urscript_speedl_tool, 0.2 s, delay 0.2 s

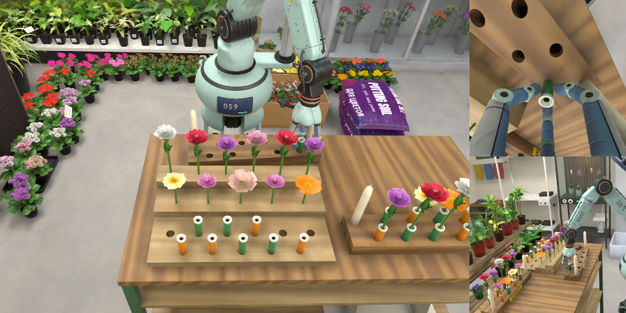R 244 744 865, 0 100 -8, 92 3 39, 27, tips 0 -21 146, 19 11 146, -19 10 146. Base. Camera 820, 2 69 73, 100 -3 0

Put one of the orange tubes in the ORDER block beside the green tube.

speedl(in_tool([-0.011, -0.006, -0.195, 0.00, 0.00, 0.00]), a=5)
rq_move(194)
set_thumb([0.000, 0.000, 0.000])
set_index([0.000, 0.000, 0.000])
set_middle([0.000, 0.000, 0.000])
set_base([0.000, 0.000, 0.00])
